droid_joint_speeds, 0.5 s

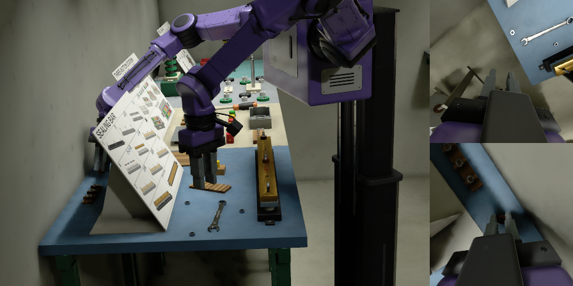R joints 85 47 58 67 -48 -43 -33, 614 -324 30, 27 29 -92, 74 -68 0, 19. L joints 140 45 21 122 -56 -59 5, 421 260 171, 0 0 -100, -87 -50 0, 26. Torso joints 827. Base. Camera 686 1449 655, -23 -92 -31, -96 26 -6

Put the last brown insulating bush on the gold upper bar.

[0.60, 0.69, -0.18, 0.84, -0.36, -0.28, 0.41, 0.85, -0.01, 0.00, 0.00, -0.01, 0.00, 0.00, 0.00, 0.73, 0.000, 0.000, 0.000, 0.000]
